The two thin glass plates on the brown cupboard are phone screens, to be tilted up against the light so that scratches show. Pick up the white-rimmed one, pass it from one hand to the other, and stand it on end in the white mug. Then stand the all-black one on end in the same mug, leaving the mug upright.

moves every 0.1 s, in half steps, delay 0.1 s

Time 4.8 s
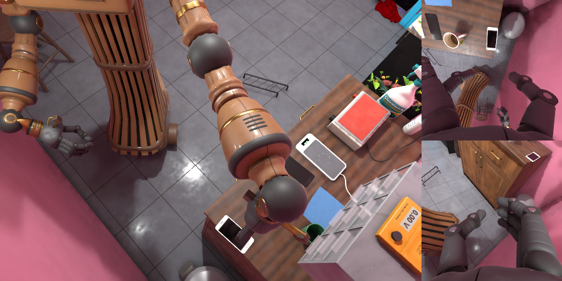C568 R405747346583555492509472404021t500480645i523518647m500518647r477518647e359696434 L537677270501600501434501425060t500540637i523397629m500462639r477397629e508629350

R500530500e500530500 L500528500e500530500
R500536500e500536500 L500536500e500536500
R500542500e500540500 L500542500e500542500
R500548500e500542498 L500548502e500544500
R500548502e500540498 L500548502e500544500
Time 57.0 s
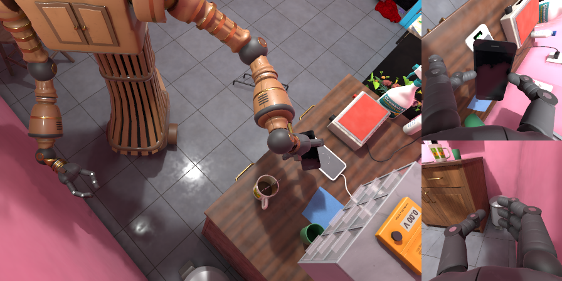C568 R400793314581513444443502418022t500479645i523519647m500519647r477518646e355739419 L600735340566572522574433495054t500537634i523409639m500465636r477412640e549696412

L489486505518522476500
L491486505519522474500
L491488507519522474500
L491488509519520474500
L489488509519520474500
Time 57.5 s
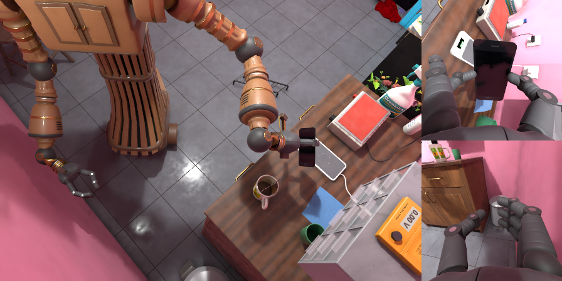C568 R400793314581513444443502418022t500479645i523519647m500519647r477518646e355739419 L598731341585550516553421468054t500537634i523409639m500465636r477412640e547701418

L487488509519522474500
L487488509518522476500
L485486511518522476500
L483486508518522476500
L481484506518522476500
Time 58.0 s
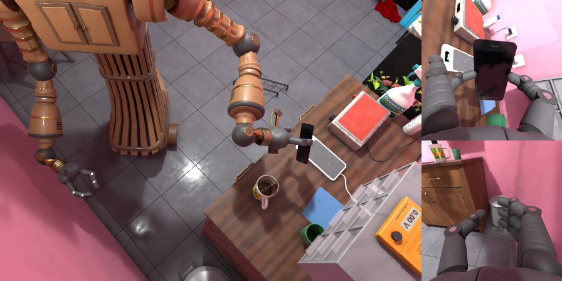C568 R400793314581513444443502418022t500479645i523519647m500519647r477518646e355739419 L595727344596527505525420446054t500537634i523409639m500465636r477412640e546704426

L479484506518524476500
L476484504518526476500
L474484502518524478500
L472484499518524480500
L468486495518528480500
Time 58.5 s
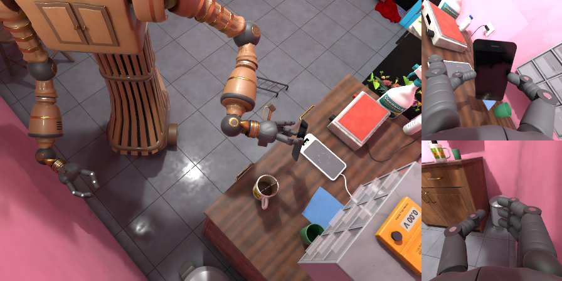C568 R400793314581513444443502418022t500479645i523519647m500519647r477518646e355739419 L589722344599506485493429430054t500537634i523409639m500465636r477412640e547703436

L465488493518528482500
L463490488518528482500
L463492486520528484500
L463496482520528484500
L462496478518530484500
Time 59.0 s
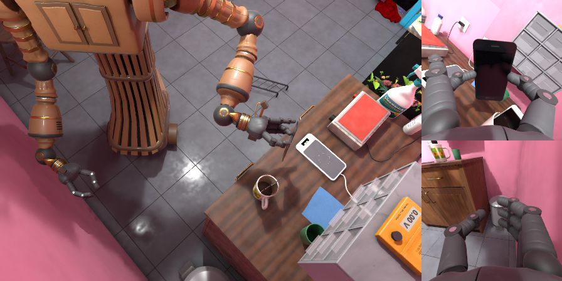C568 R400793314581513444443502418022t500479645i523519647m500519647r477518646e355739419 L579719341591494460463446424054t500537634i523409639m500465636r477412640e550697443

L464500477519530486500
L464504475519530486500
L467506471520530484500
L469510465520528484500
L476514456519528486500
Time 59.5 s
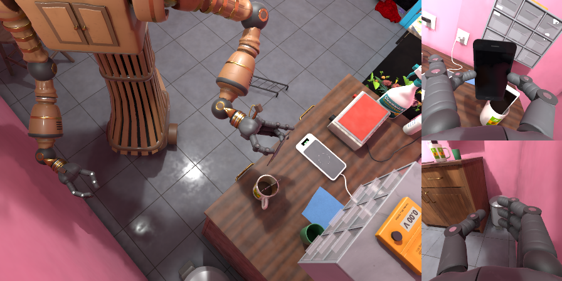C568 R400793314581513444443502418022t500479645i523519647m500519647r477518646e355739419 L569720333575492435436467430054t500537634i523409639m500465636r477412640e553691445

L483514450522528484500
L489518445522528484500
L494520441522528484500
L497520445520524484500
L500516456515520487500
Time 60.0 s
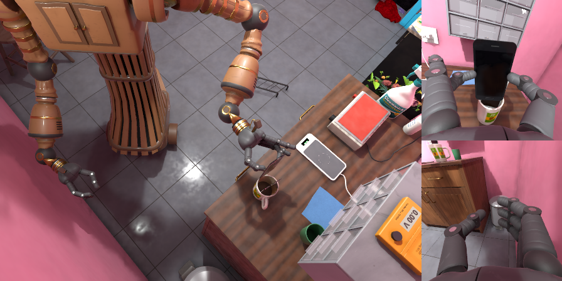C568 R400793314581513444443502418022t500479645i523519647m500519647r477518646e355739419 L564724319555497417417491445054t500537634i523409639m500465636r477412640e552692443

L500510474509512493500
hold
hold
hold
hold
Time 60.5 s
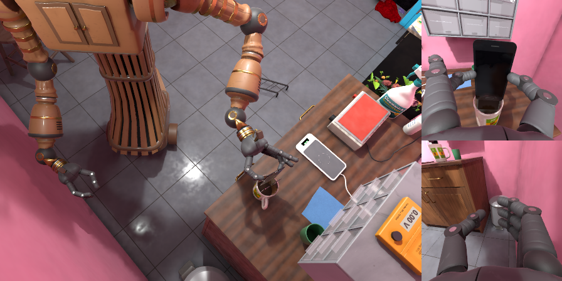C568 R400793314581513444443502418022t500479645i523519647m500519647r477518646e355739419 L564727312547500412412501453054t500537634i523409639m500465636r477412640e552694442

L502502498
L505506494
L505510492498498500500
L505514492
L504520496
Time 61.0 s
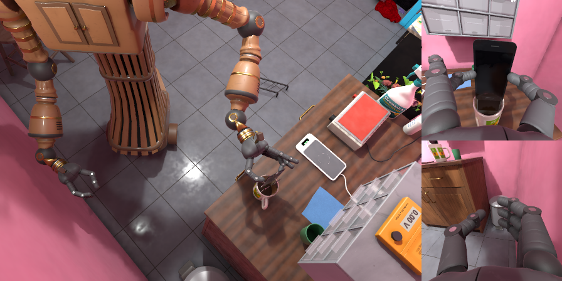C568 R400793314581513444443502418022t500479645i523519647m500519647r477518646e355739419 L565729311548499412412500452054t500537634i523409639m500465636r477412640e550697442

L502522498
L500526500500500502500
L500530500
L500534500
L500538502
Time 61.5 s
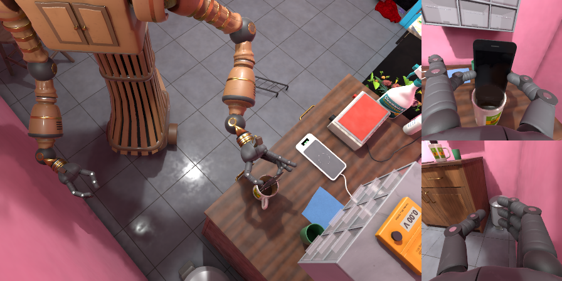C568 R400793314581513444443502418022t500479645i523519647m500519647r477518646e355739419 L565736310548499412412499452054t500537634i523409639m500465636r477412640e544706442

L500536502
L500532502
L500524500
L500518500
L500510500
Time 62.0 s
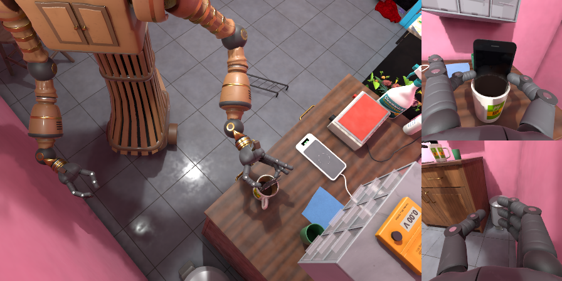C568 R400793314581513444443502418022t500479645i523519647m500519647r477518646e355739419 L565745311548499412412499452054t500537634i523409639m500465636r477412640e537713442

L500506500
hold
hold
L500502500
hold
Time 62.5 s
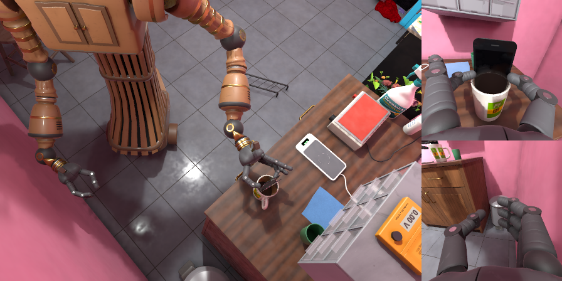C568 R400793314581513444443502418022t500479645i523519647m500519647r477518646e355739419 L565746311548499412412499452054t500537634i523409639m500465636r477412640e536714441

Lm500503499r500499500
L500500500t500499500i500499499m500501500
Lt500501501i500499500m500499501r500501500
Lt500502502m500498503r500501500
Lt500504505m500496505
Lt500505507i500499500m500495507
Lt500510510i500494496m500488509r500493495
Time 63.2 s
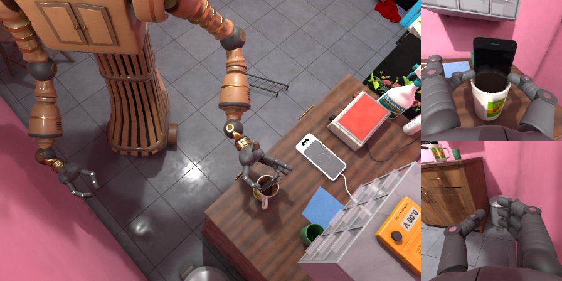C568 R400793314581513444443502418022t500479645i523519647m500519647r477518646e355739419 L565746311548499412412499452058t500539636i523410639m500462639r477412640e536714442

Lt500521508i500492494m500482506r500490494
Lt500519504i500492493r500489492
Lt500511501i500493494r500492494
L498498502t500503499i500496497r500496496
L496498504i500496497
